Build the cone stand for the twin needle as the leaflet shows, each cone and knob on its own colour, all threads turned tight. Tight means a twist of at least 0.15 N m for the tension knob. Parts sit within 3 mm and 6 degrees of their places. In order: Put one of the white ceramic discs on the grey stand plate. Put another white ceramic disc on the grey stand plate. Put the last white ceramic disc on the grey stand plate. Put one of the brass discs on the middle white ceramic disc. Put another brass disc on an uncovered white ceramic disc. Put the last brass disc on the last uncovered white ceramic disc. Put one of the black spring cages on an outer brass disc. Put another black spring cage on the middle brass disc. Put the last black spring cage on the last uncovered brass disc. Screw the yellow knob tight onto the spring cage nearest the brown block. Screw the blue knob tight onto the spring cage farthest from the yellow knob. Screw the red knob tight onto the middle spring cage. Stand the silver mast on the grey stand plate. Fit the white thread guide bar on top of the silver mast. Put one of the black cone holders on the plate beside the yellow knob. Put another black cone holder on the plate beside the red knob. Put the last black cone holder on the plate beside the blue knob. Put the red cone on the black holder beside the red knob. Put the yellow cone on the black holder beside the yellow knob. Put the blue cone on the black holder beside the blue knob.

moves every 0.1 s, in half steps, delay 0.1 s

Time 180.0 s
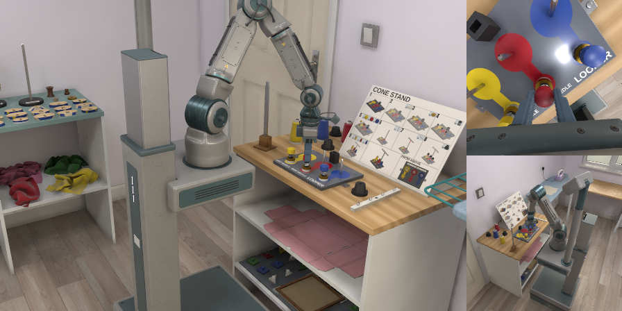C523 R570676658501600500481500402029e518547669

R500504500500616500500
R500504500500616500500
R500504500500616500500e490528554
R500504500500616500500
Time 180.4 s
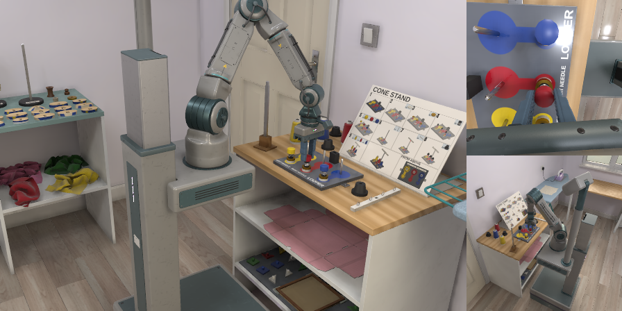C523 R570676658501600500417501444029e516550677

R500504500499616501500
R500504500499616501500
R500504500500618500500
R500504500500618500500e492540552
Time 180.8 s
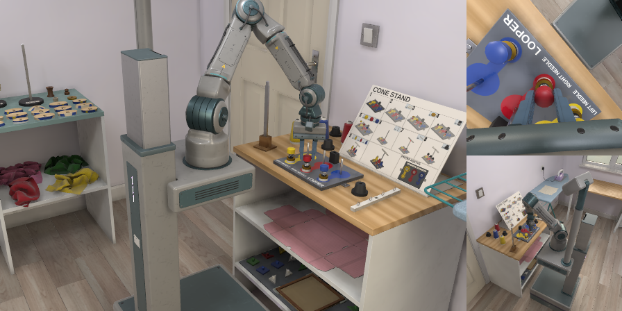C523 R570676658501600500402501520029e514556687

R500504500500616500500
R500504500499616501500
R500504500500616503500
R500504500500616500500e495544544
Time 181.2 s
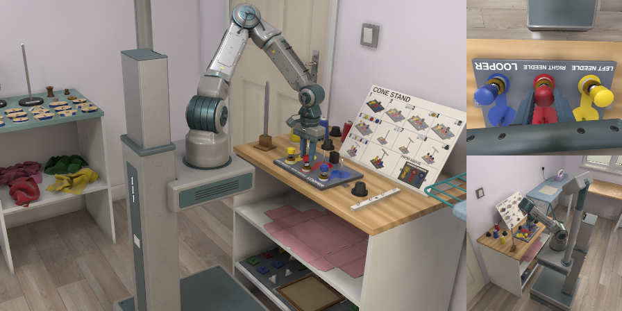C523 R570676658501600500445500584029e512563696

R500504500500616500500
R500504500500616500500
R500504500500610500500e495542532
R500504500500572500500
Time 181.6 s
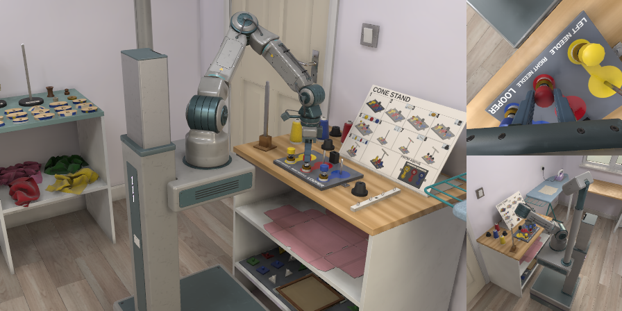C523 R570676658501600500521500598029e511571704

R500504500500532500500
hold
hold
R500500500
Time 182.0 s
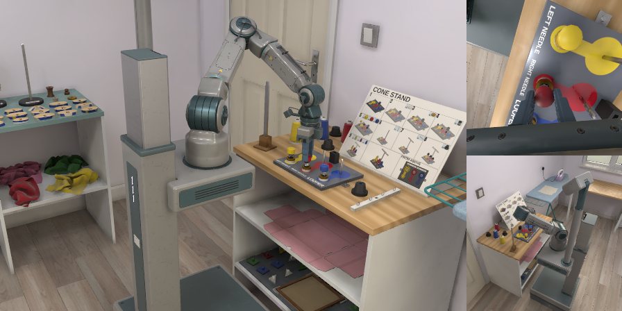C523 R570676658501600500551499586029e510575707

hold
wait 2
R500500500500500500512
hold
R500500500500496500500
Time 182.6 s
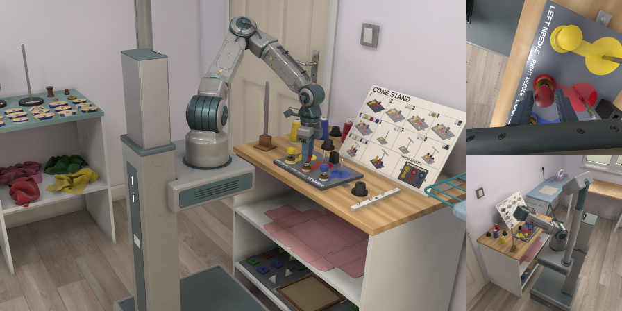C523 R570676658501600500551499586041e510575707

R500502500500462500500
R500502500500420500500
R501502499500390500500
R501500499500382500500e509464466
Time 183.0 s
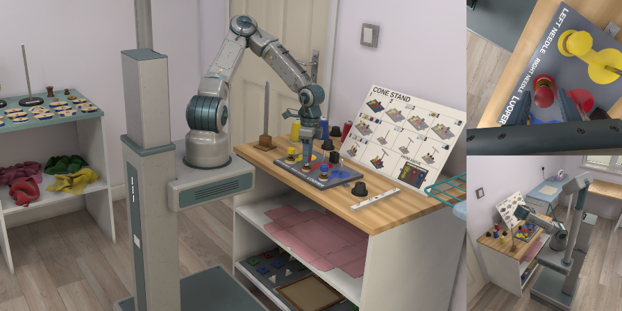C523 R570677658501600500528500596041e511572705

R500500500500382500500
R499500501500382500500
R499500499500382500500
R500500500500380500500e509462458
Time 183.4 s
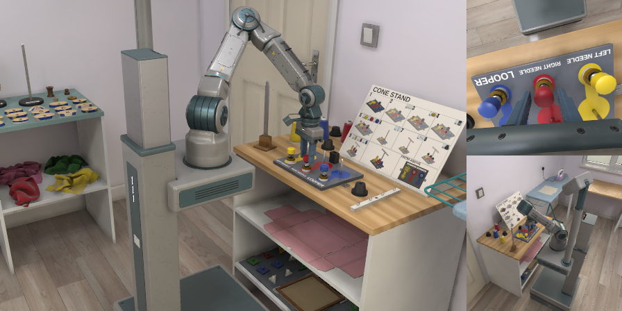C523 R570677658501600500450500587041e512564697

R500500500500380500500
R500500500500382500500
R500498500500382500500
R500498500500382500500e510470452
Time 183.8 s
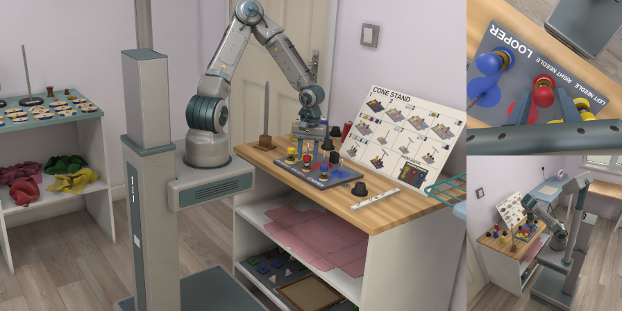C523 R570677658501600500402501522041e514557688

R500500500500380500500
R499500499500382500500
R500500500501382501500e511478454
R500498500501382501500
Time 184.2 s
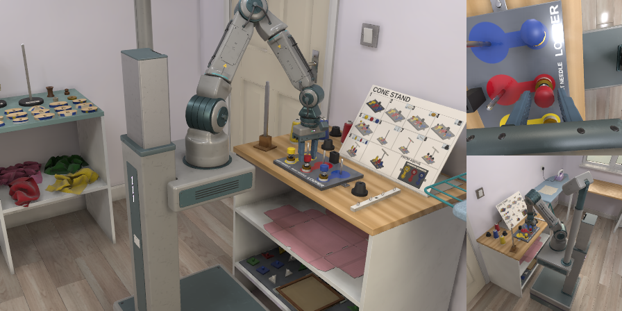C523 R570677658501600500417500444041e517551678

R500500500500382500500
R500500500501382499500
R500500500500382500500
R501500499500382500500e509488463
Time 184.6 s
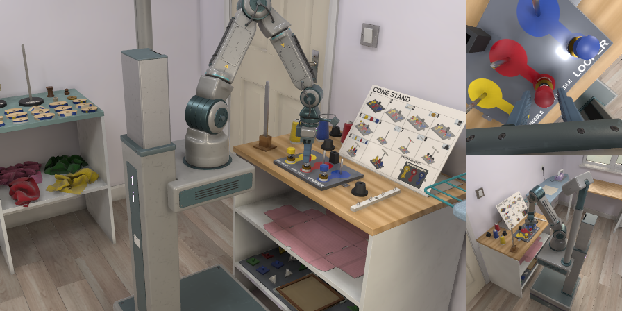C523 R570677658501600500485500401041e519547669

R500500500500380500500
R500500500500382500500
R500498500500382500500
R500498500500382500500
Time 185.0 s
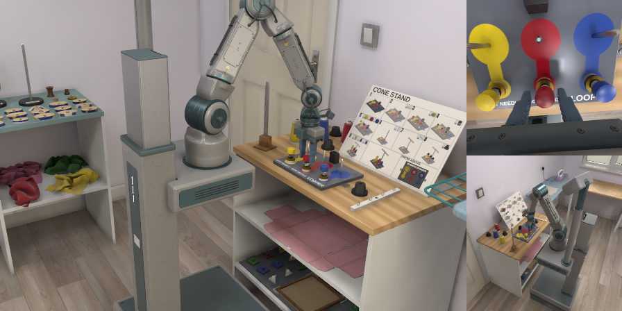C523 R570677658501600500562499421041e521545661

R500500500500382500500
R500500500500382500500
R500500500500382500500e508496470
R500500500500382500500
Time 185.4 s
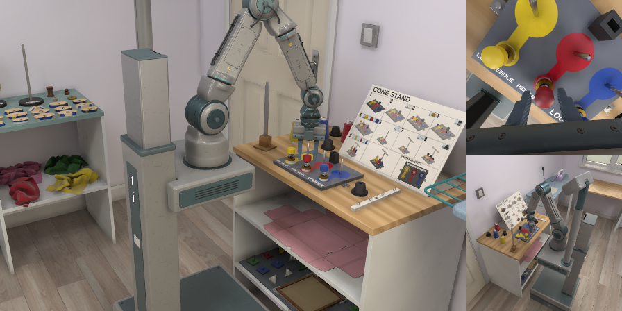C523 R570677658501600500600499491041e523544653

R500500500500382500500
R500500500500382500500
R500498500500382500500
R500500500500382500500
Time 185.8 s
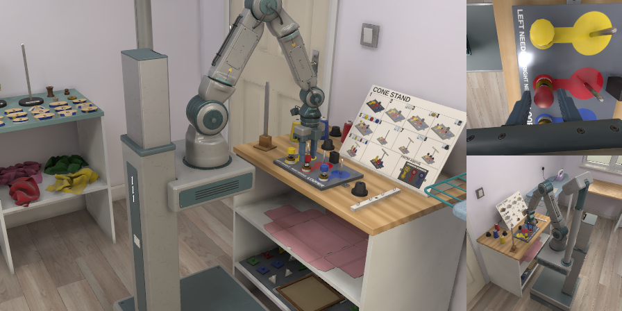C523 R570677658501600500574499567041e525543647

R500500500500382500500e509500472
R499500499500384500500
R500500500500418500500e509502469
R500500500501462501500
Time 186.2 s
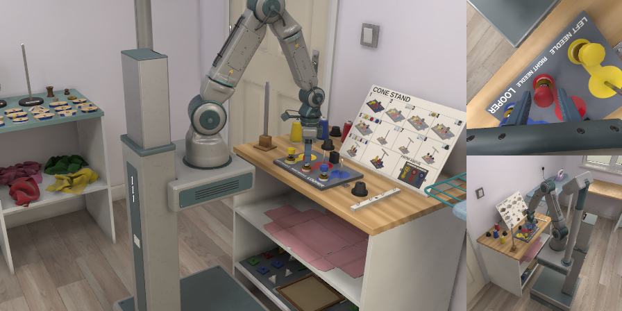C523 R570677658501600500502500600041e526543641

hold
R500500500500500500460
hold
hold
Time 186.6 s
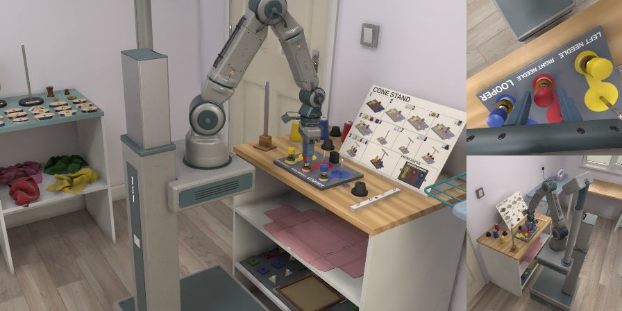C523 R570677658501600500485500599033e527543638

hold
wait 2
R500500500500546500500
R500500500500592500500
R500500500500618500500
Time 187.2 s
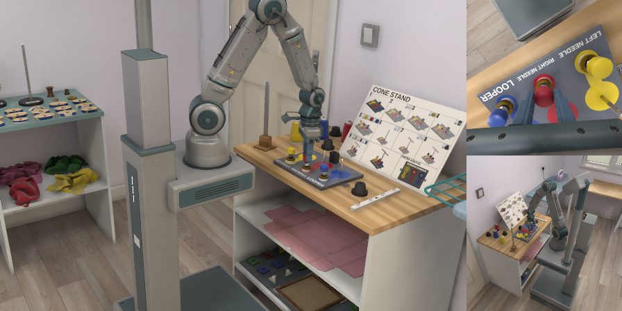C523 R570677658501600500495500600029e527543639

R500500500500618500500
R500500500500618500500
R500500500500618500500
R499500501500618500500e489502538
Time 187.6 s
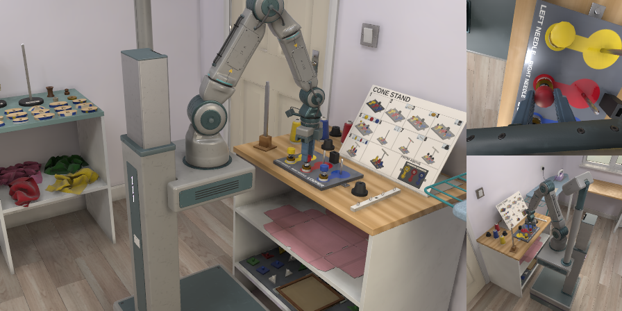C523 R570677658501600500569499572029e525543645

R499500501500618500500
R499500501500618500500
R500500500500620500500
R500500500500620500500
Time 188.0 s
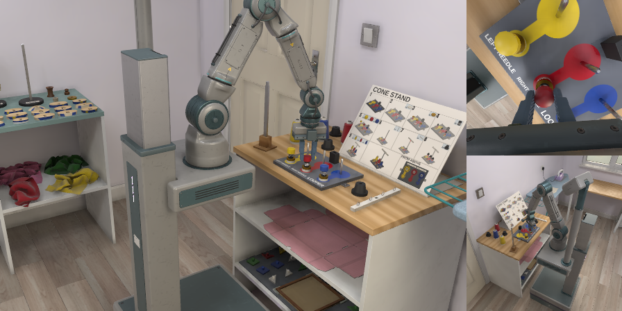C523 R570677658501600500600499499029e523543652

R500500500500618500500
R500500500500618500500
R500502500500618500500e491508542
R500502500500618500500
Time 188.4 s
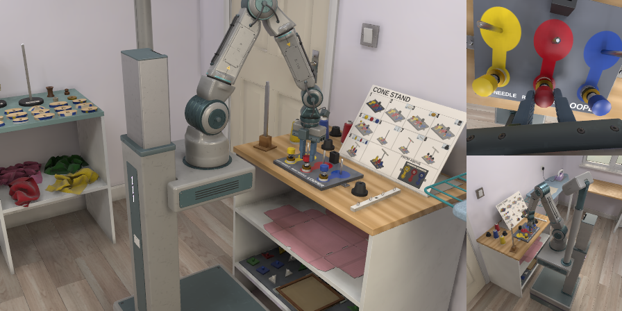C523 R570677658501600500568499426029e521544658

R500502500500618500500
R500502500500618500500
R500502500500618500500
R500502500500618500500
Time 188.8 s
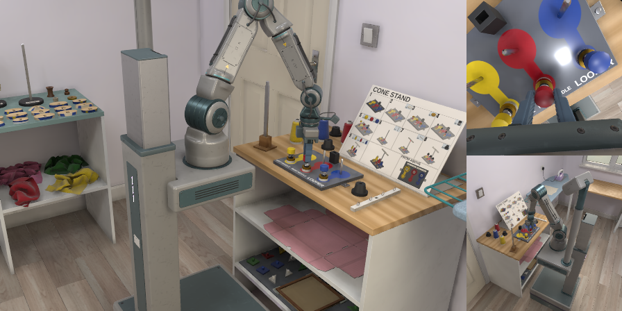C523 R570677658501600500492500400029e519546666

R500502500501620501500e489520549
R500502500500620500500
R500502500500618500500
R500502500500618500500
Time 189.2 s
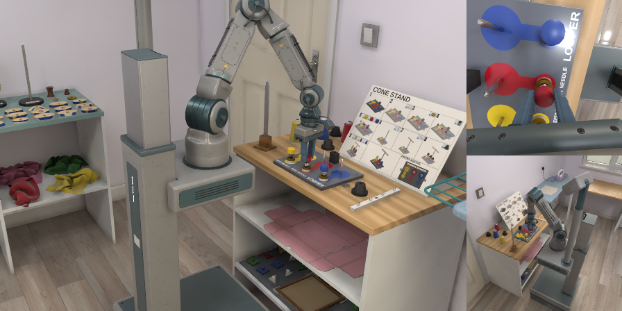C523 R570677658501600500422501438029e517550675

R500502500499618501500
R500502500499618501500
R500502500500618500500e490534554
R500502500500618500500
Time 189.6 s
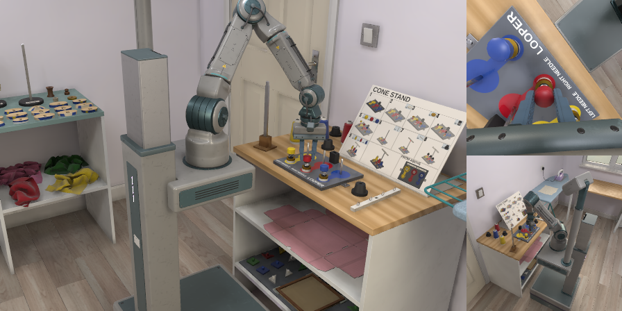C523 R570677658501600500401501514029e515554685

R499502499500620500500
R499502499500620500500
R499502499499618501500e493544548
R499502499500618503500
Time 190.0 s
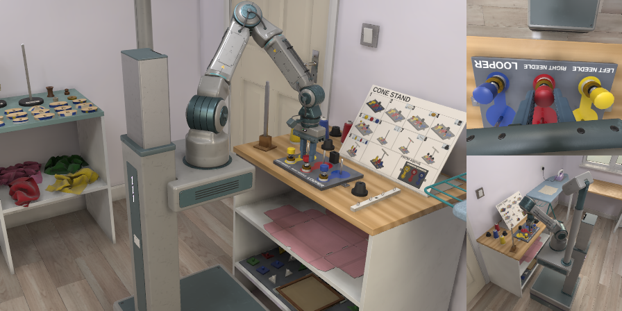C523 R570677658501600500443500582029e513561694

R499502499500618503500
R500502500500618500500e493544539
R500502500500612500500
R500502500500574500500
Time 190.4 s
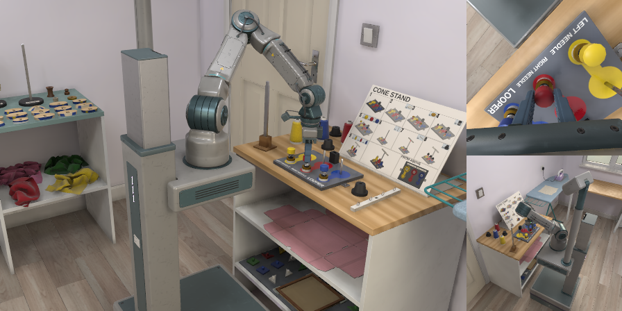C523 R570677658501600500521500598029e511570703

R500502500500532500500
hold
hold
R500502500500498500512
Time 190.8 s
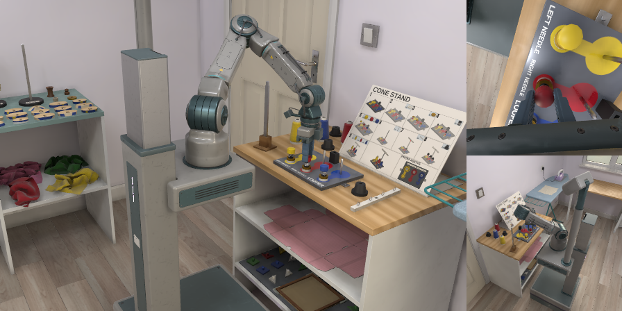C523 R570677658501600500552499586029e511573705

hold
hold
hold
R499500499500492500500
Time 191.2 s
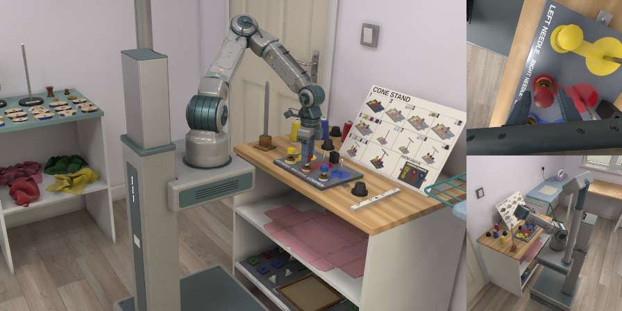C523 R570677658501600500551499586041e511573705

R500500500500454500500
R500500500500412500500e505474476
R500498500500386500500
R500500500500382500500
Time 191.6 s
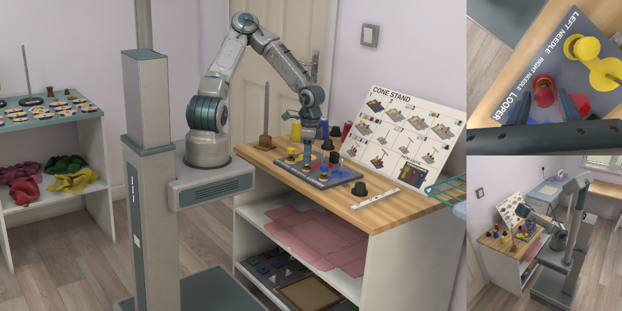C523 R570677658501600500514500599041e511570703

R500500500500380500500
R500500500500380500500e508462459
R500498500500380500500
R499498499500380500500
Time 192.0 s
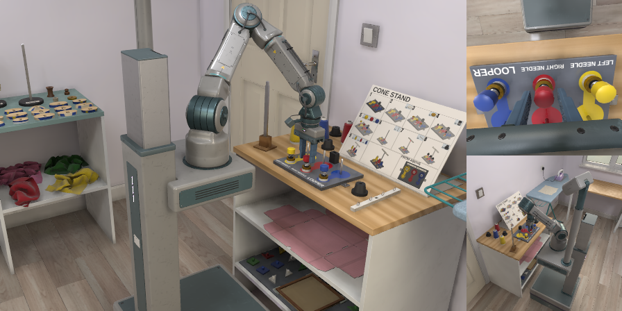C523 R570677658501600500437500578041e513562695

R501500499501380499500e511464454
R500500500501380499500
R500500500500380500500
R499500499500382500500
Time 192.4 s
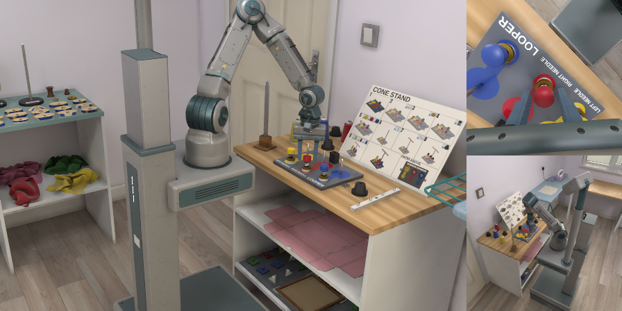C523 R570677658501600500400501506041e515555686

R500500500500382500500
R500500500500380500500
R500498500500380500500
R500498500500380500500e509484458
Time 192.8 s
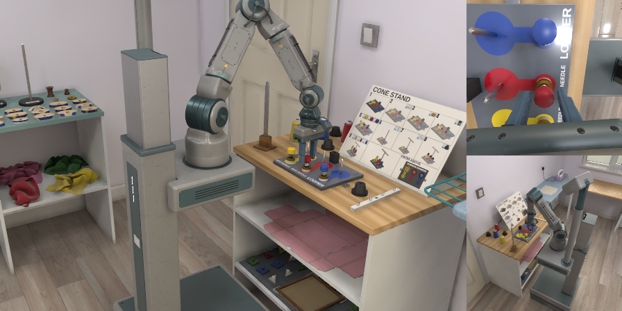C523 R570677658501600500428500431041e517550675

R500500500500382500500
R500500500500380500500
R500500500500380500500
R500498500500380500500
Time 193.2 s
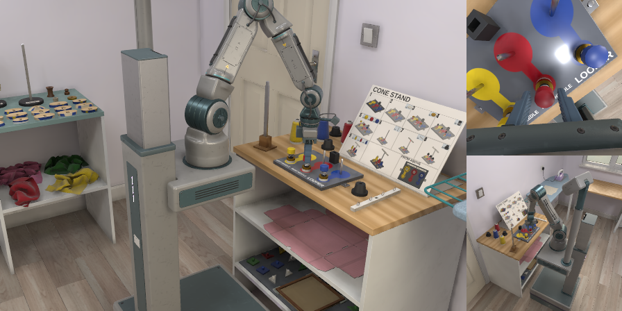C523 R570677658501600500502500400041e520546667

R500500500500382500500
R500500500500382500500
R500500500500382500500e509494469
R500498500500380500500
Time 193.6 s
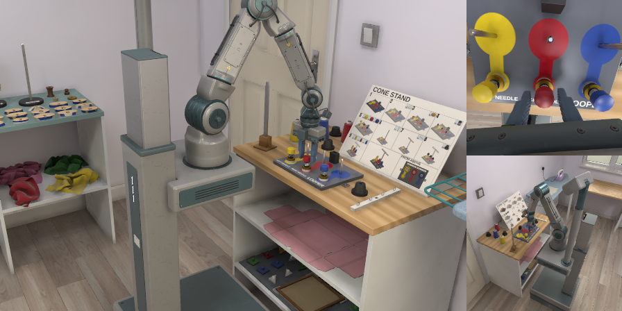C523 R570677658501600500575499434041e522544658

R500500500500380500500
R500500500500382500500
R500500500500382500500
R500498500500382500500
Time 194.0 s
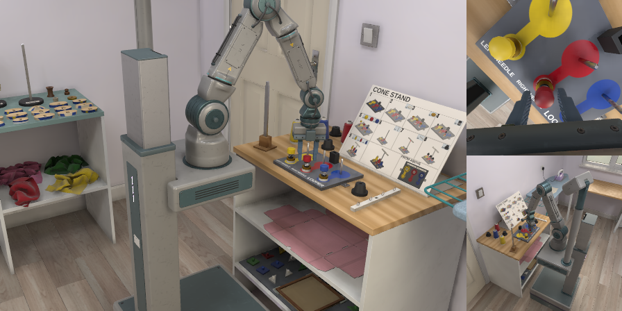C523 R570677658501600500600499510041e524543652

R500500500500380500500
R500500500500380500500e506500472
R500500500500380500500
R499500499500382500500
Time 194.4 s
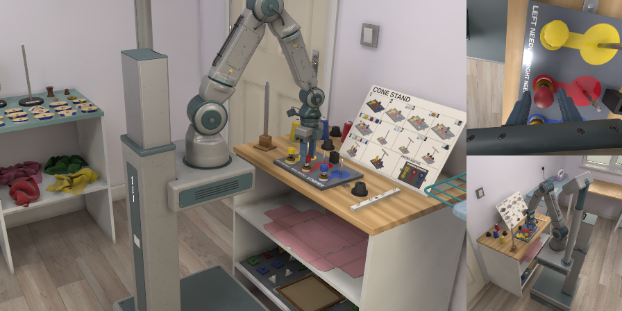C523 R570677658501600500560500580041e525543645

R500500497500382500500
R500500500500388500500
R501500501500426500500e511502471
hold
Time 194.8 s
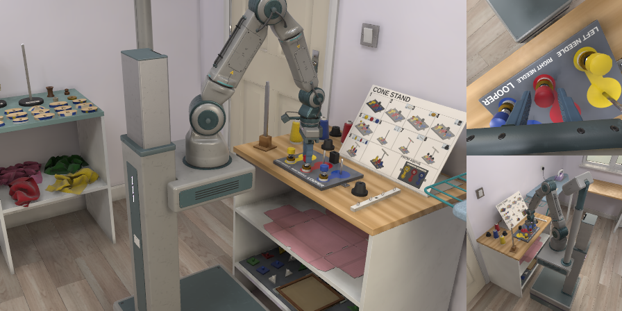C523 R570677658501600500486500599041e527543639

hold
R500500500500500500460
hold
hold
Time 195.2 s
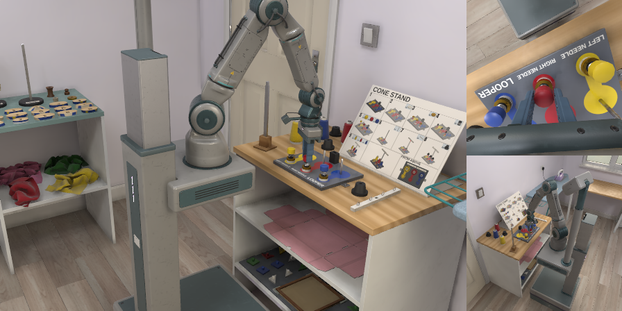C523 R570677658501600500480500598029e528544637

hold
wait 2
R500500500500546500500
R500500500500592500500
R500500500500618500500
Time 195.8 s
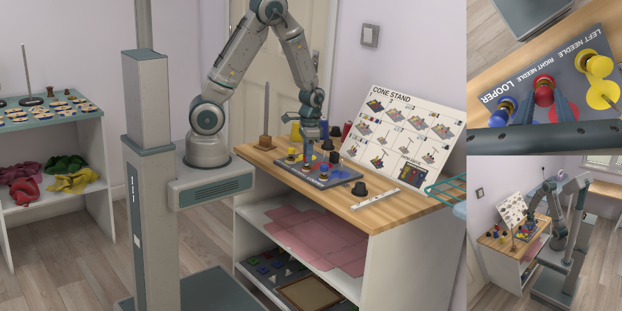C523 R570677658501600500499500600029e528543638

R499500501500620500500
R499500501501620499500
R499500501501620499500
R499500501500620500500
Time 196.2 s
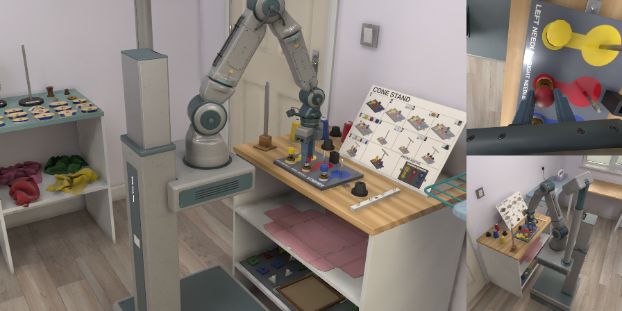C523 R570677658501600500573499568029e526543643

R499500501500620500500e491502537
R499500501500618500500
R499500501500618500500
R499500501500620500500
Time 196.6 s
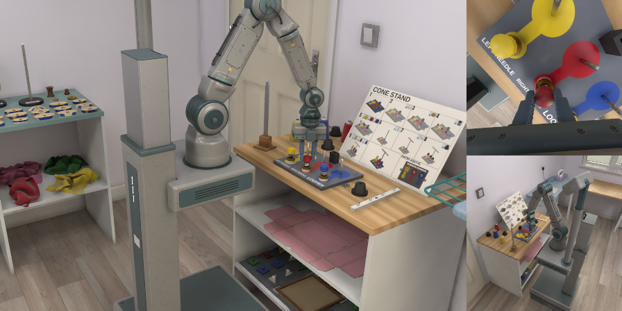C523 R570677658501600500600499493029e524543650

R500500500500620500500
R500500500500620500500e489506538
R500500500500620500500
R500500500500618500500
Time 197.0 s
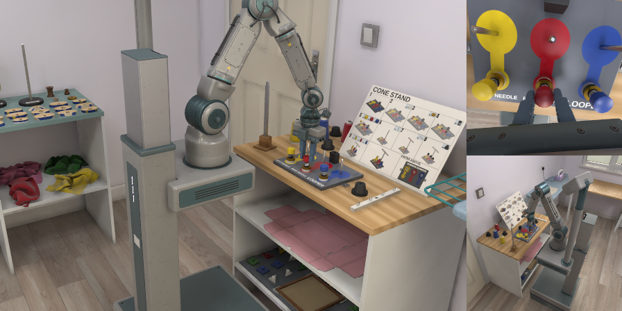C523 R570677658501600500562500422029e522544657

R500500500500618500500
R500500500500620500500
R500500500500620500500e489512546
R500500500500620500500
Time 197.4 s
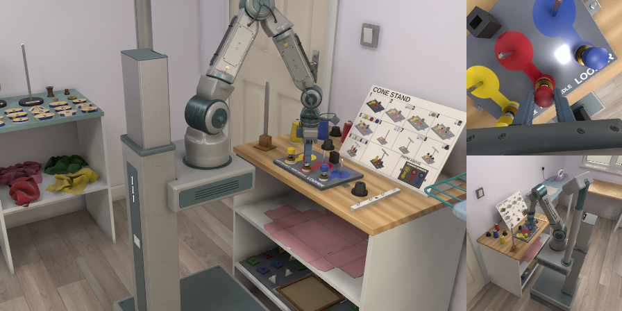C523 R570677658501600500484500401029e520546664

R500502500500618500500
R500502500500618500500
R500502500500620500500
R500502500499620501500
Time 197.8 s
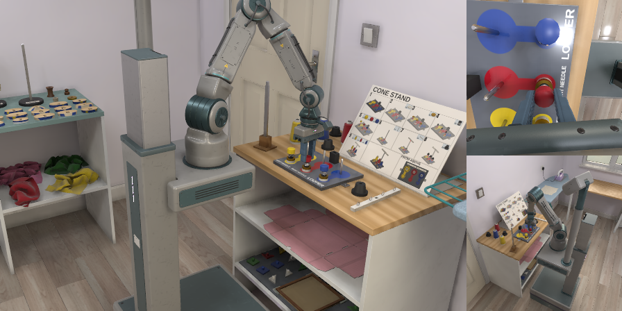C523 R570677658501600500417501444029e518549673

R500502500499620501500e487528553
R500502500499618501500
R499502499500620500500
R499502499500620500500e490534554
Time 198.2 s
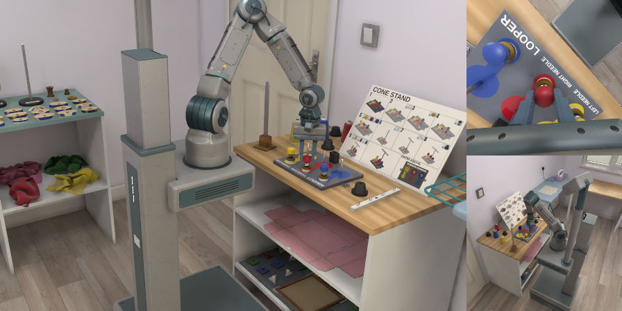C523 R570677658501600500403501523029e516553683

R499502499499620501500
R499502499499618501500
R499502499499620501500
R499502499500620500500
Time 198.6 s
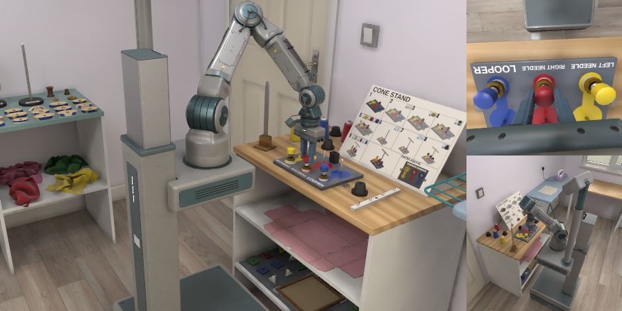C523 R570677658501600500451500587029e514560693

R499502499500620500500e492544544
R499502499500620500500
R499502499499612501500
R500502500500574503500
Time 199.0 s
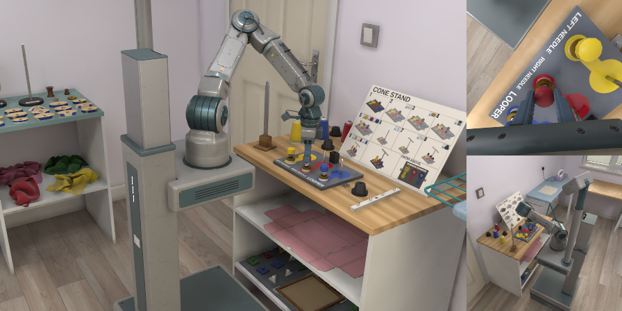C523 R570677658501600500531499595029e512568701

hold
hold
R500502500500500500500
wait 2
R500502500500500500512
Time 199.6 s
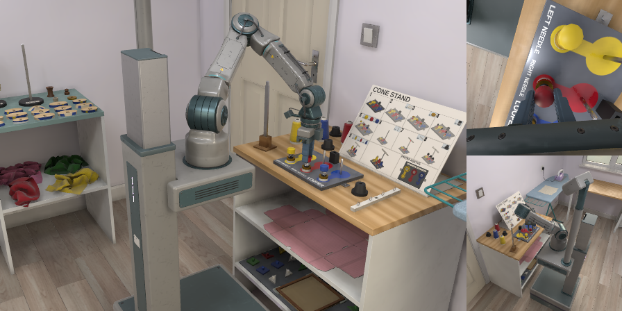C523 R570677658501600500552499586029e512571704

hold
hold
hold
R499500499500476500500
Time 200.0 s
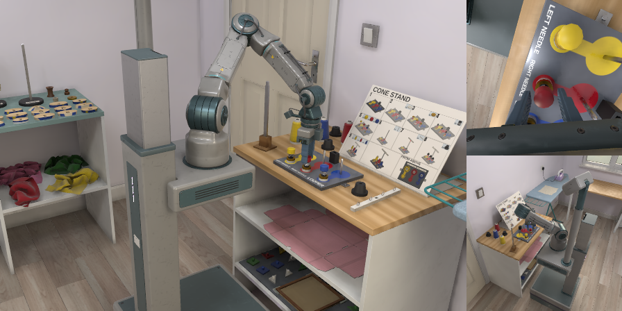C523 R570677658501600500552499586041e512571704

R499500499500434500500e502482484
R500498500500400500500
R500498500500388500500
R500500500501386499500
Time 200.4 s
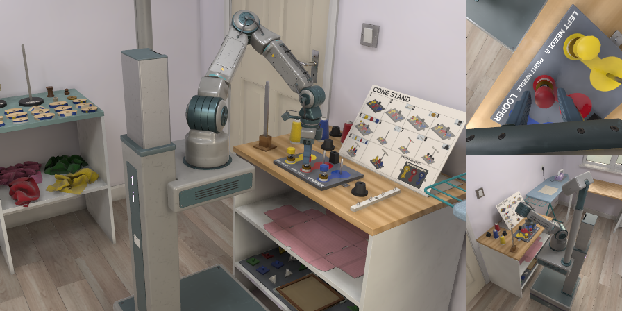C523 R570677658500600500516500599041e512568701

R500500500501386499500e508464462
R500500500500386500500
R500500500500386500500
R500500500500386500500
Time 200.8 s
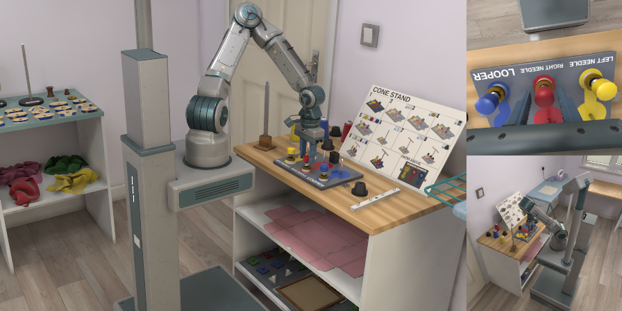C523 R570677658500600500442500581041e514561693

R500498500501386499500
R500498500501386499500
R500500500500386500500
R500500500500386500500e511478459
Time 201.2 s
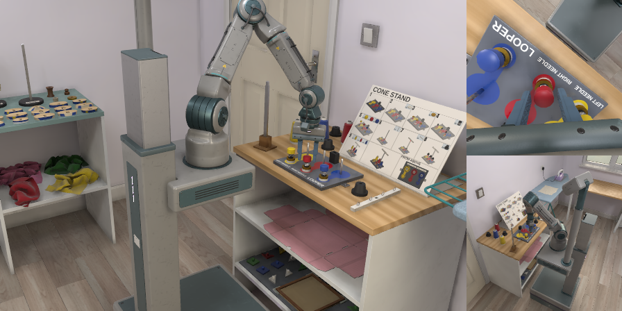C523 R570677658501600500401501516041e516554683

R500500500500386500500
R499498499500388500500
R501500499500388500500
R500500500500386500500
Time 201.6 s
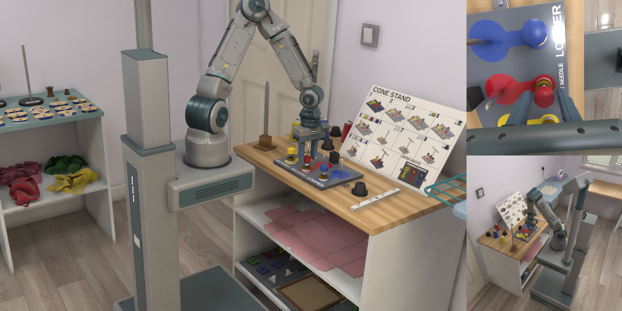C523 R570677658501600500419500442041e518549674

R500500500500386500500
R500498500500386500500
R500498500500388500500
R500500500500388500500e508492468
